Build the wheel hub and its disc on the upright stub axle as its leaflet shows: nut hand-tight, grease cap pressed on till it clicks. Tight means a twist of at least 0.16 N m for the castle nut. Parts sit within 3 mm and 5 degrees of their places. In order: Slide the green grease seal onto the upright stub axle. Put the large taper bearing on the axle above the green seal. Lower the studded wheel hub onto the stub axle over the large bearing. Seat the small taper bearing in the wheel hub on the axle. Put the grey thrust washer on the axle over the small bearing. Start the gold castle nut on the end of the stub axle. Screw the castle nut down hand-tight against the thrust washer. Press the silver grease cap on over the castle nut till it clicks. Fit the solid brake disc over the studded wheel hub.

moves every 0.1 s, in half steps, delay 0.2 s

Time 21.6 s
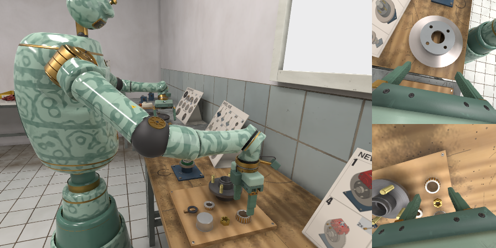C516 R548606399500600500528500404069e483538367 L469586579515587454405500470110e390532593

R504514504506500503496
R507530507512500505500
R507542507510500505496
R506544501
R505536490502500500500
R506524479
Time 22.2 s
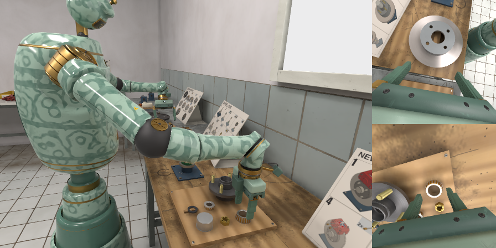C516 R549611400497600506528506404061e484540371 L469586579515587454405500470110e390532593

R510510465
R510504459
R510500465498500498497
R506502477
R503504490
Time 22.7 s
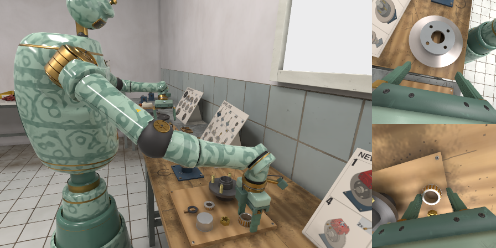C516 R551617393497600507528508404061e485541374 L469586579515587454405500470110e390532593

R500508500
hold
hold
hold
R500500502500502500496
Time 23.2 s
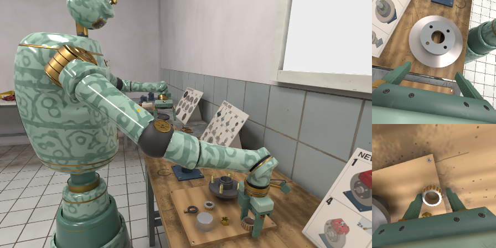C516 R552618391498600506528507404058e485541375 L469586579515587454405500470110e390532593

hold
R500500500500500500496
hold
R498500500500500500496
hold
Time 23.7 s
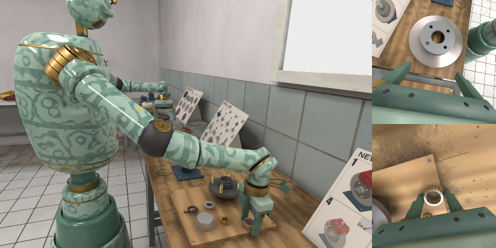C516 R552618391498600506527507404051e485541375 L469586579515587454405500470110e390532593

hold
hold
R500490500
R500476500
R500452500
R498430498
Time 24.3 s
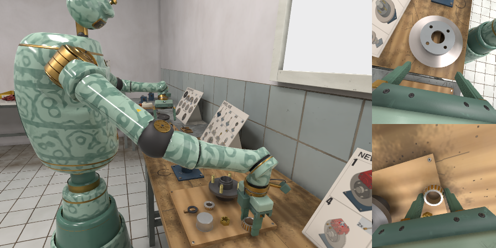C516 R552617391498600506527507404051e485541373 L469586579515587454405500470110e390532593

R498408500
R500394500
R498388502
R493394509
R480414536
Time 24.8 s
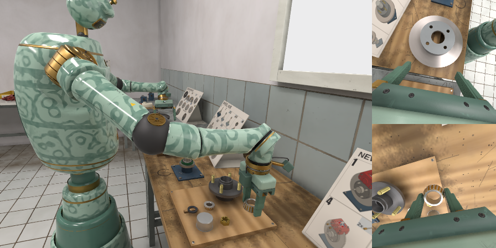C516 R551596391498600506527506404051e484533364 L469586579515587454405500470110e390532592

R465440563
R453468584
R446490593
R446500597
R446502599
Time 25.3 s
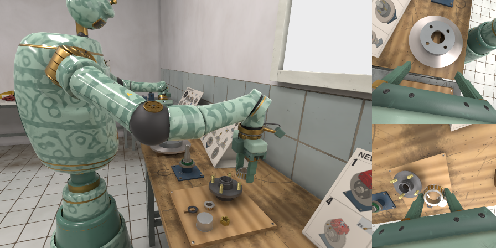C516 R544580405498600506527506404051e484529363 L469586579514587454405500470110e390532593

R446502599
R446502597
R446502595
R446502597
R446500595
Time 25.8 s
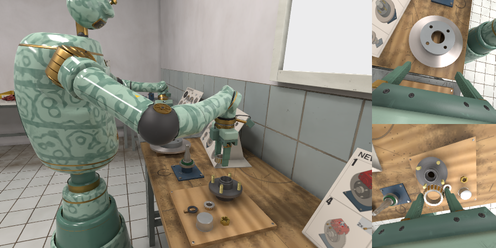C516 R530581431498600506527506404051e488532371 L469586579514587454405500470110e390532593

R446500595
R446502595
R446502595e513514570
R446502595
R446502593
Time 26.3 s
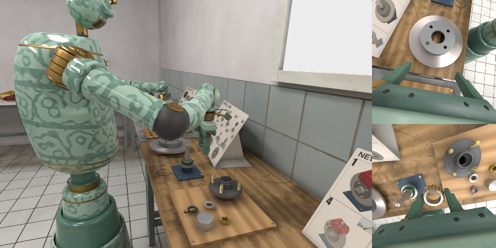C516 R518581454498600506527506404051e493533383 L469586579514588454405500470110e390532593

R453500582
R461500568
R473500548
R483498528
R491498513
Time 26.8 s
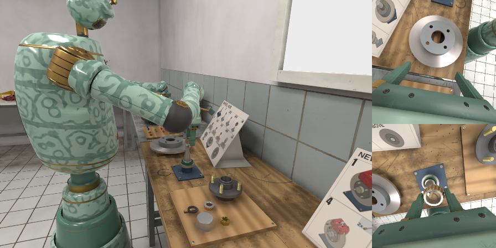C516 R505582477498600506527506404051e495535402 L469586580515587454405500470110e390532593

hold
hold
hold
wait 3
R500508498
R498522496e490522497
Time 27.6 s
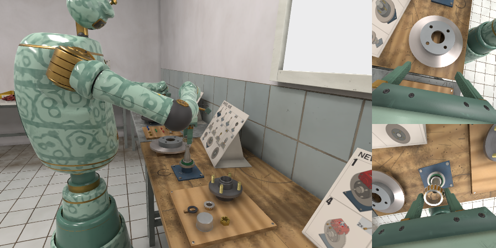C516 R503582481498600506527507404051e495535406 L469586579515587454405500470110e390532593

R498542496
R498560498
R498570500
R498572500
R500558500
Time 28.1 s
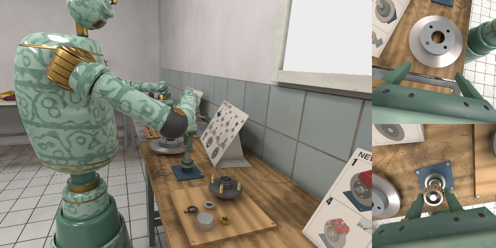C516 R503595480497600506527506404051e491543406 L469586579515587454405500470110e390532593

R500540500
R500526498
R500518498
R500508500
hold
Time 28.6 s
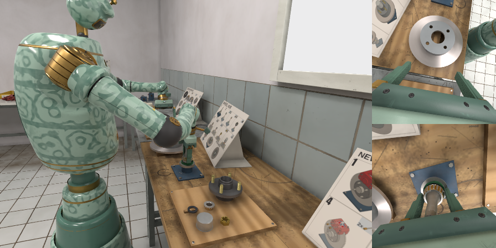C516 R503605480497600506527507404051e488548406 L469586579515587454405500470110e390532593

hold
R500500500500500500510
R500498500500500500508
hold
hold
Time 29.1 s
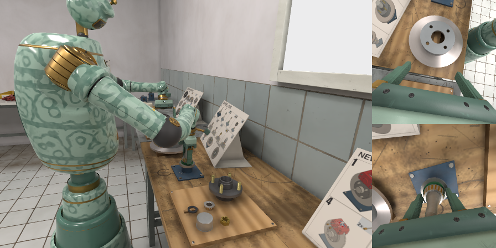C516 R503606480498600506527507404061e487548406 L469586579515587454405500470110e390532593

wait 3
R498484498
R498462498
R500432500
R500408500
R505396494
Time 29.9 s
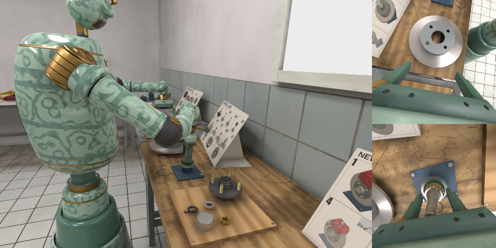C516 R503602480498600506527507404059e488546406 L469586579515587454405500470110e390532593

R512400483500498500503e527444489
R533442455498498500500e515466467
R555488429e503490448
R567518414496500500500e494504439
R569524413496500500503e490508443
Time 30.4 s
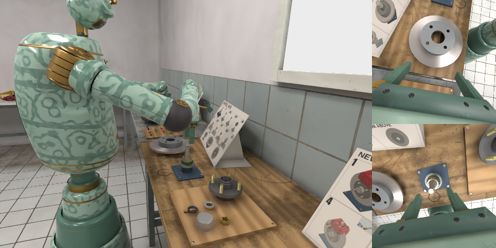C516 R506580476499600506528506404062e495534401 L469586580515587454405500470110e390532593

R567526412496500500500
R567528412496500500500
R569528415496498498500
R569526415496498498504
R565526416496500498500
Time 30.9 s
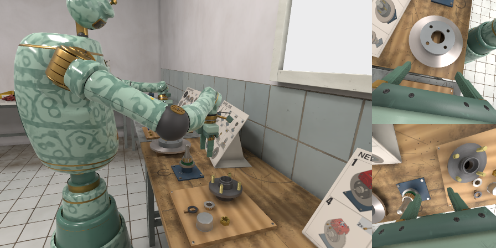C516 R526587451498600503529504404065e492536385 L469586579515587454405500470110e390532593

R560524422496500498500
R546518440
R530510461
R514504481
hold
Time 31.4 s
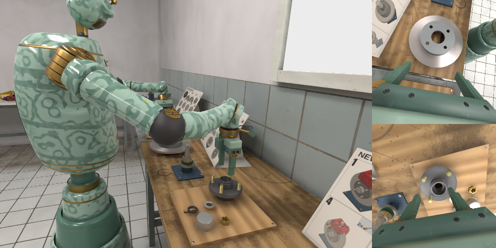C516 R540593433499600501530501404069e490536380 L469586579515587454405500470110e390532593

hold
hold
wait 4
R502510502500500500497
R506520505498498500495
R507532507
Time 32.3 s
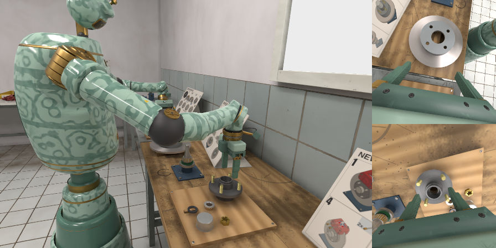C516 R542593430499600500529501404069e490536379 L469586579515587454405500470110e390532593

R507538507
R506540505
R504536502
R502530500
R502522500
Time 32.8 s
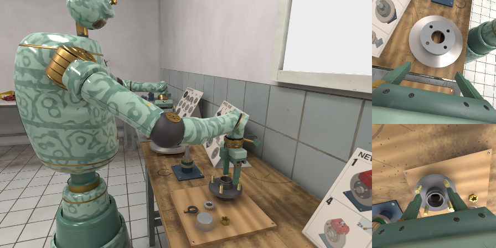C516 R544603432499600500530500405064e490540385 L469586579515587454405500470110e390532593

R502514500
R502508500502500498473
hold
hold
R500500500500500500500
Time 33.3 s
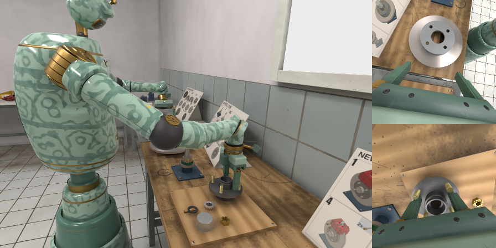C516 R544607432500600500530500405050e489541386 L469586579515587454405500470110e390532593

hold
hold
R500490500
R500476500
R500448500
R498418502
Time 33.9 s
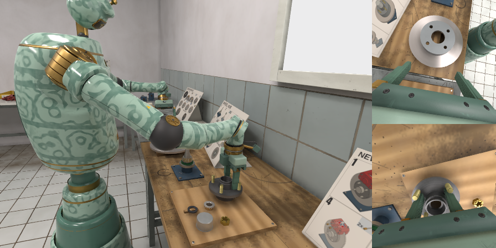C516 R544607432500600500530500405049e489541385 L470586579514587454405500470110e390532593

R498394504
R495374508
R488374519
R476386536
R458412558
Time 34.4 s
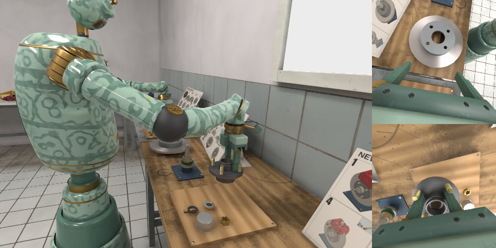C516 R543585432500600500530500405049e492534381 L470586579514587454405500470110e390532593

R446434575
R437460586e514490542
R435476590e511500549
R432488592e510500555
R433490590e510494559
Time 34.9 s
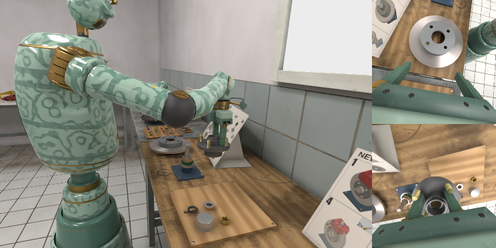C516 R530571452501600500530500405049e496526388 L470586579514587454405500470110e390532593

R431492589e508494563
R433492586500500502500e505494567
R442492576e502494562
R452492561e501492552
R465490543e500492538
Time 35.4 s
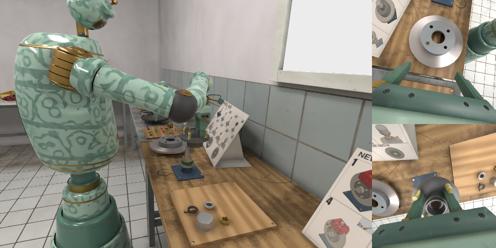C516 R515571473501600500530500404049e498527401 L470586580514587454405500470110e390532593

R477490526e500492524
Re501492510
R496490502
hold
hold
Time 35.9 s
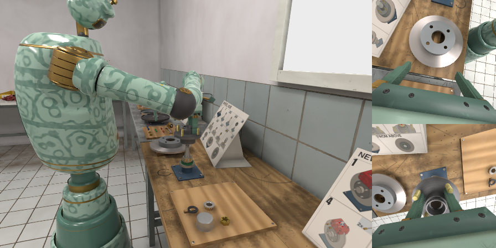C516 R509572482501600500530500405049e497527411 L470586579514587454405500470110e390532593

R496488500500500504500
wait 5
R496488498
hold
R496488498
hold
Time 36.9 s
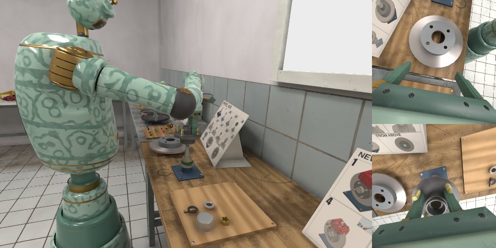C516 R508572482500600500530500405049e497527411 L470586580514587454405500470110e390532593

hold
R498498500
R498510500
R498530500500502504500
R496546500
R496560498
R496562498
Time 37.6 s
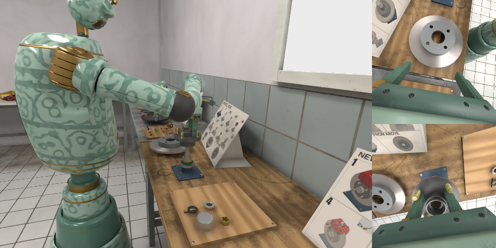C516 R509578482499600500529501404049e496532411 L470586580514587454405500470110e390532593

R496552498
R496538498
R498524500
R498516500
R496508500
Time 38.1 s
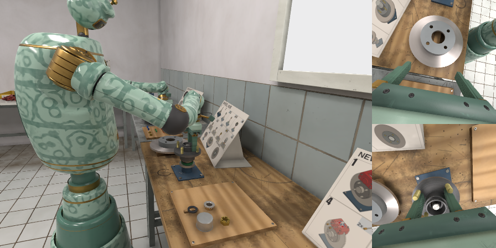C516 R508594482499600500529500404049e492541411 L470586579514587454405500470110e390532593

R496504498498500502500
hold
R496500498
hold
hold
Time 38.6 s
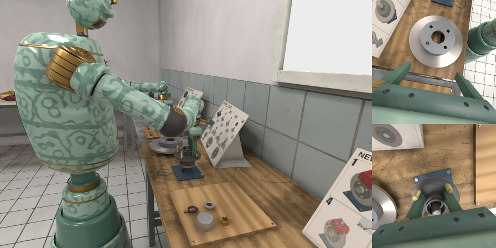C516 R508597482499600500529500404049e491541412 L469586579515587454405500470110e390532593

R496508498500500500515
hold
R498506498
R500504498
L500498500
hold
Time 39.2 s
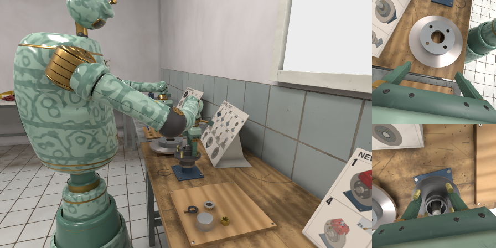C516 R508597482500600500529500404064e491542411 L469586579515587454405500470110e390532592

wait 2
R498490498
R498470498
R496440498
R493420491
R499430470500498500500
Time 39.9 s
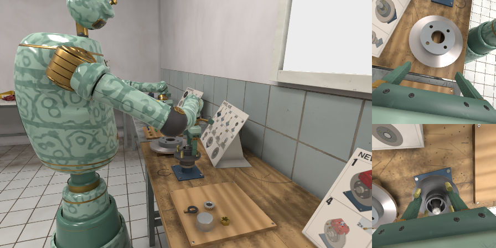C516 R508593482500600500529500404064e493538411 L469586580515587454405500470110e390532593

R506456442500498500497
R514492421500498502500
R519522408498498502500e488518418
R520536404498496502500e478528415
R520538404
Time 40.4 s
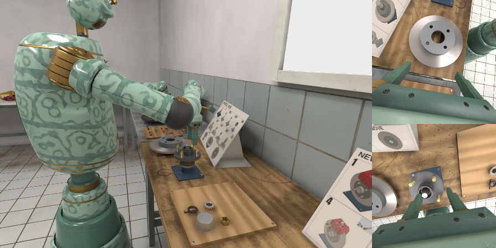C516 R509581472500600501530501405061e496532400 L469586580515587454405500470110e390532593

R520538402500496500500
R520538402
R520538404498496500500
R520538406498496500497
R520538406
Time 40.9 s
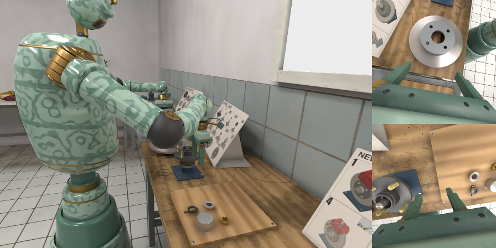C516 R515592443499600501533501406061e487538374 L469586579515587454405500470110e390532593

R520536404500498500500
R520536406
R519532415500498498500
R514524437500498498500
R508514459500498500500
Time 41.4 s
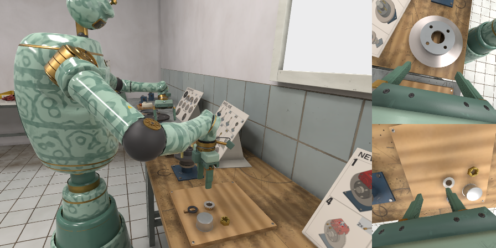C516 R520602418499600500536500407058e477538359 L469586579515587454405500470110e390532593

R504508480
hold
hold
R498498500
hold
